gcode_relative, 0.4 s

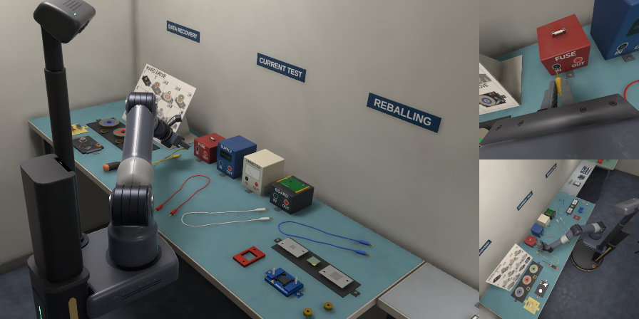R 588 499 76, 77 2 -64, 2 -100 0, 10. Base. Camera -516 -1078 1018, 59 66 -46, 76 -64 6

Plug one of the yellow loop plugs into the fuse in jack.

G91 G1 X10.5 Y2.0 Z-10.5 A0.1 B-0.1 C0.3 S0.4
